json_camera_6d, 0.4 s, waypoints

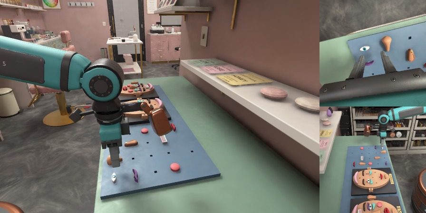R -124 140 503, 1 90 44, -22 -43 88, 42. Camera 418, -1 -90 -43
{"arm": {"position": [-0.124, 0.140, 0.503], "rotation": [-0.974, 0.104, -0.199, -0.225, -0.426, 0.876], "gripper": 0.042}}

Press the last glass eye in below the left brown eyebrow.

{"arm": {"position": [-0.126, 0.172, 0.489], "rotation": [-0.974, 0.102, -0.202, -0.227, -0.422, 0.878], "gripper": 0.042}}
